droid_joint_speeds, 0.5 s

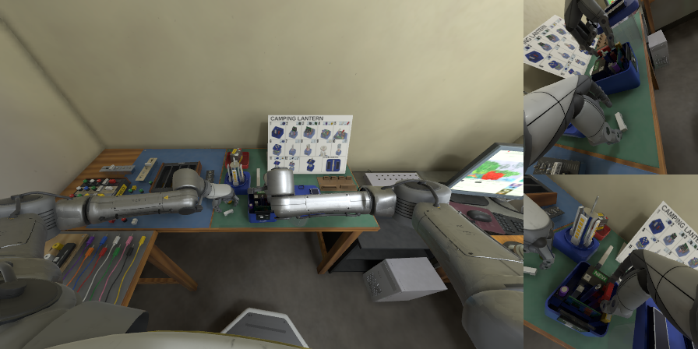R joints 62 29 -84 112 24 -80 91, 575 46 104, 0 2 -100, 98 20 0, 23, tips 14 23 134, 16 76 135, 7 49 68, -12 47 60. L joints 34 65 -64 121 47 -40 17, 527 215 48, 0 0 -100, -60 80 0, 33, tips 13 -17 134, 16 -85 136, 6 -47 80, -11 -44 71. Torso joints 786. Base. Head 8 46. Camera 135 13 683, 69 9 -72, 14 -99 0

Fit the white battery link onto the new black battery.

[-0.02, -0.01, -0.01, -0.02, -0.01, 0.02, -0.01, 0.93, -0.002, -0.001, -0.001, 0.000, 0.000, 0.000, 0.000, 0.000, 0.000, 0.000, 0.000, 0.000, -0.05, -0.08, -0.03, -0.11, -0.05, 0.07, -0.06, 0.68, 0.000, 0.000, 0.000, 0.000, 0.000, 0.000, 0.000, 0.000, 0.000, 0.000, 0.000, 0.000, 0.000, 0.000, 0.000, 0.000, 0.00, 0.00]
